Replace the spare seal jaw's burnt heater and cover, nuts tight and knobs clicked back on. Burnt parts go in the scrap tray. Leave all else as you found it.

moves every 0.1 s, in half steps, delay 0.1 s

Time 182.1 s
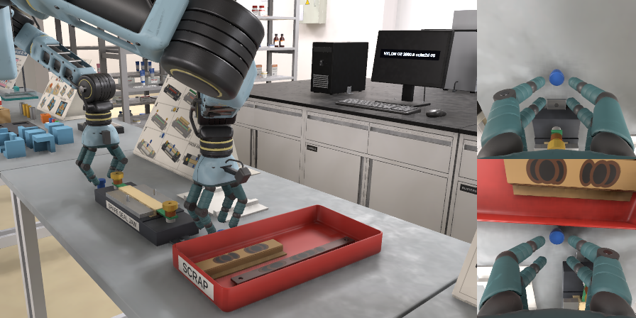C515 R492585448500600500422500438032t518476631i519525631m481524631r481476631e495502376 L418585517500600500579500562033t518525631i519476631m481475631r481524631e357493545

hold
hold
hold
hold
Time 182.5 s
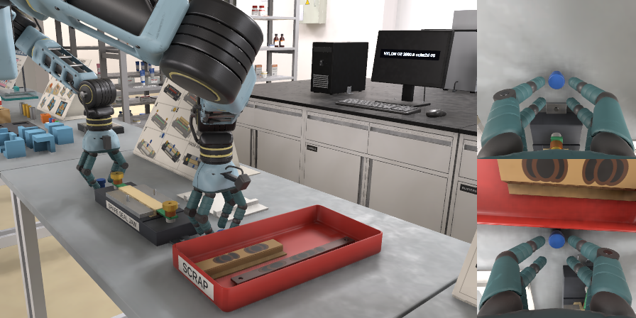C515 R492588448500600500422500438032t518476631i519525631m481524631r481476631e495503377 L418588517500600500579500562033t518525631i519476631m481475631r481524631e358494544

Rt500512500i500488500m500488500r500513500 L497500500t501488500i500512500m500511500r500489500
R500500497500502500500 L497500500500502500500
Rt500506500i500493500m500494500r500506500 Lt500489500i500511500m500511500r500489500
Rt500503498i500493497m500495498r500505497 Lt500499499i500500499m500504500r500495500
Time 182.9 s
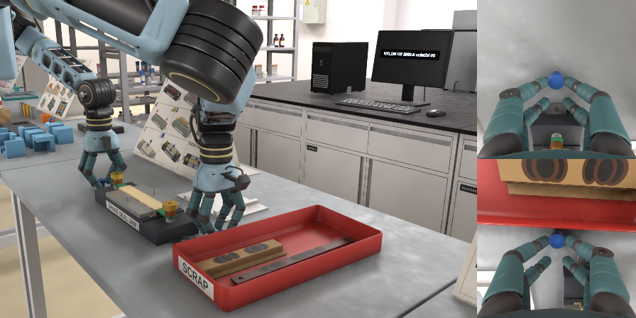C515 R492588448500600500421500438019t518483632i519519632m481515631r481486631e495503377 L418588517500600500579500561019t519517632i519482632m481484631r481515631e358494544

Rt500507496i500486494m500491495r500509495 Lm500504500r500497500
Rt500511495i500483493m500487494r500513494 L497500500t500493497i500510496m500504498r500496498
Lt500488497i500517495m500510496r500490496
Rt500511496i500483493m500493497r500507497 L498496499t500486496i500521493m500513494r500486494
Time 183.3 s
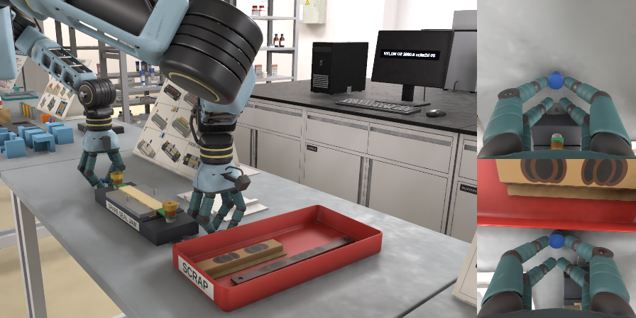C515 R492588447500600500421500438018t518483631i519517631m481507627r481494627e495503377 L418588517500600500579500561019t519517631i519481631m481488630r481511630e358494544

R497494497 L498484499
R497490497 L498468499r500493496
R498480499 L500438497
R498474499 L503412490
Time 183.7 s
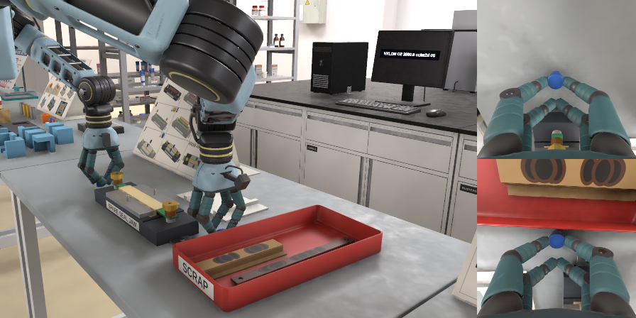C515 R492587447500600500421500438017t518484630i519517631m481507627r481494627e495503376 L418584517500600500579500561017t519515632i519482632m481493628r481505628e356493545

R496466499 L513406474
R492460501 L524414455
R482458503 L542438426
R472458506 L558460400e597508494
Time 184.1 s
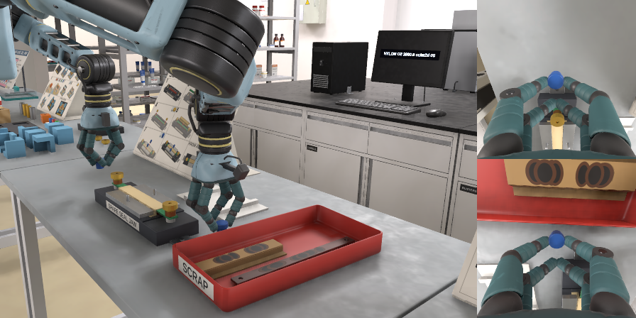C515 R492582447500600500421500438017t518484630i519517631m481507627r481494627e495502375 L420572513500600500579500561017t519515632i519482632m481493628r481506628e355490545

R460458509 L569478383e625518483
R450458511 L575488373e636522471
R443456513 L576494368
R442458515500498500500 L576498368
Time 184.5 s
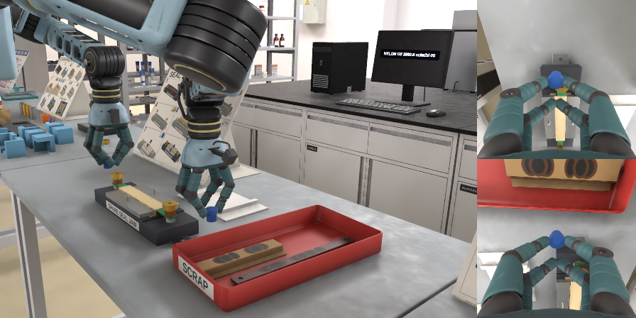C515 R485575449500600500421500438017t518484630i519517631m481507627r481494627e496500376 L432568494499600500579501561017t519515632i519482632m481493628r481506628e377492542

R443460513 L574500370501498498500
R449464513 L572500373
R456470510 L562506388
R462474508 L550510409
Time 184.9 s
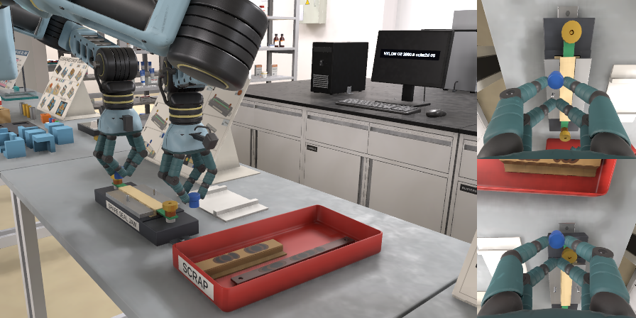C515 R478570451500600500422500438017t518484630i519517631m481507627r481494627e496500378 L442569477499600501579500562017t519515632i519482632m481493628r481506628e392496535

R471480507 L532518441
R478484505 L516522467
R482488506 L506520487
R486492504 L501516496
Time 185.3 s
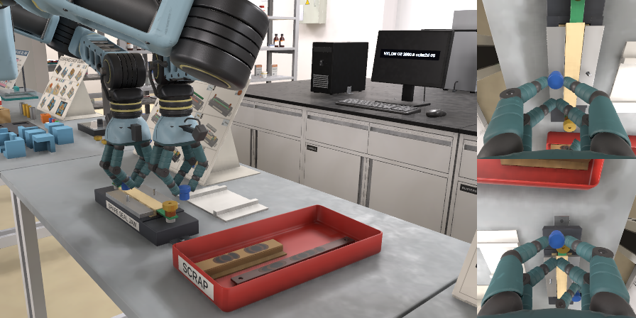C515 R474567452500600500422500438017t518484630i519517631m481507627r481494627e497500380 L447571468499600501579500562017t519515632i519482632m481493628r481506628e401500526

L498508499498500499500
hold
hold
L497500500
hold
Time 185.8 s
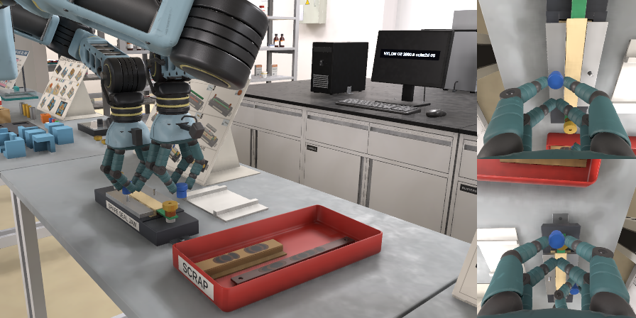C515 R473566452500600500422500438017t518484630i519517631m481507627r481494627e497500381 L448573467500600500579500562017t519515632i519482632m481493628r481506628e401501525

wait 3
L498502499
L500504497
L500508497
L498510499
L497510500
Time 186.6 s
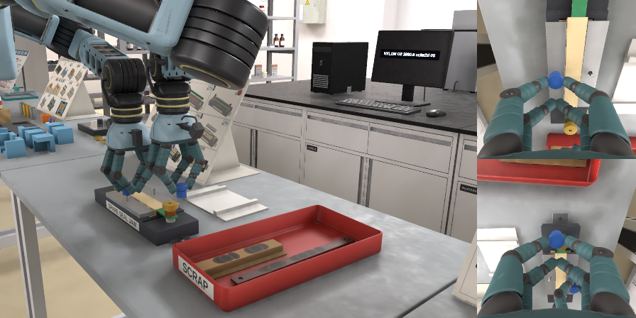C515 R473566452500600500422500438017t518484630i519517631m481507627r481494627e497500381 L448574467500600500579500562017t519515632i519482632m481493628r481506628e402501525

L497510500
L497510500
L497510500
hold
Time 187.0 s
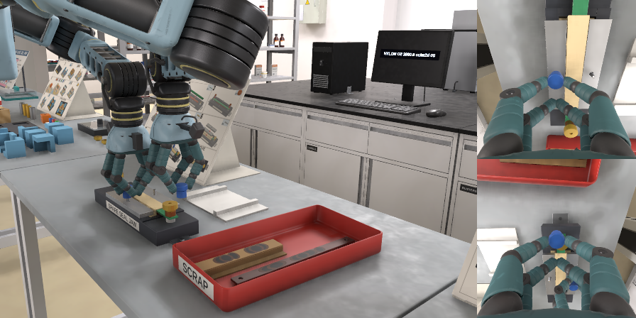C515 R473566452500600500422500438017t518484630i519517631m481507627r481494627e497500381 L448575467500600500579500562017t519515632i519482632m481493628r481506628e402502525

hold
hold
hold
L498504499t500485494i499525489m500511495r500489495
L498506499t500477488i499537479m500522486r500478486
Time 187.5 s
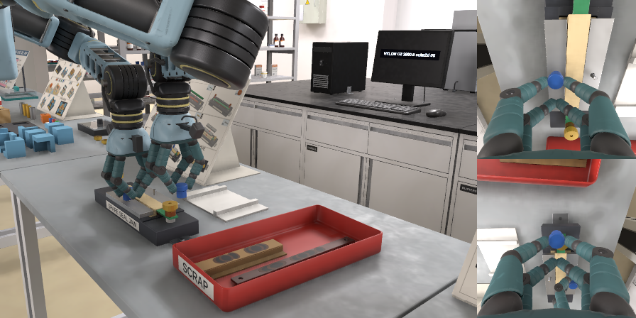C515 R473566452500600500422500438017t518484630i519517631m481507627r481494627e497500381 L448576467500600500579500562017t519515632i519482632m481493628r481506628e401502525

L498508499t500471484i499543471m500529479r500471479
L497508500t500471483i499543470r500471478
L497510500i499544469m500529478
L497512500t500472484i499544470
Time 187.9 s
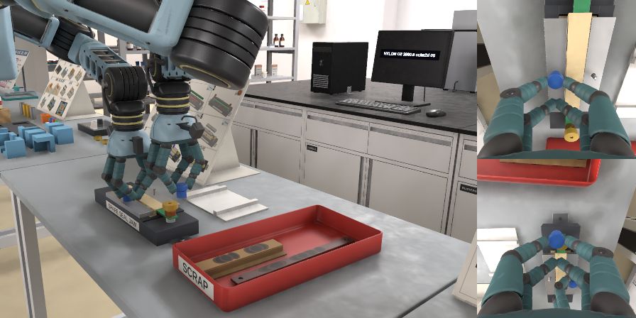C515 R473566452500600500422500438017t518484630i519517631m481507627r481494627e497500381 L448577467500600500579500562016t519514631i519482632m481495627r481504627e402503524

Li499544470
hold
L497502500
L497494500
hold
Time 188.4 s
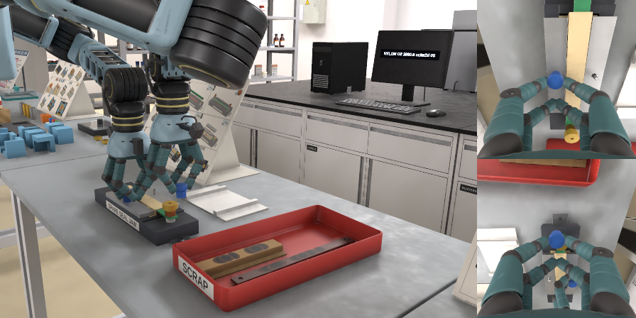C515 R473566452500600500422500438017t518484630i519517631m481507627r481494627e497500381 L448577467499600501579500562016t519514630i519482632m481495627r481504627e402503524

R497498500
hold
hold
L497496500500502500500t500485494i500525489m500516491r500484491
